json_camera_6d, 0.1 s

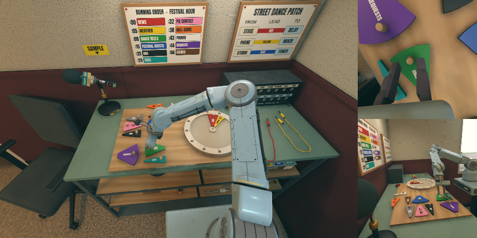R -155 114 781, -42 62 67, 9 -70 71, 28. Camera 702, 0 -71 -71
{"arm": {"position": [-0.155, 0.114, 0.781], "rotation": [-0.902, -0.360, -0.236, 0.095, -0.700, 0.707], "gripper": 0.028}}

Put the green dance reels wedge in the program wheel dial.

{"arm": {"position": [-0.156, 0.126, 0.787], "rotation": [-0.903, -0.355, -0.242, 0.086, -0.701, 0.708], "gripper": 0.028}}
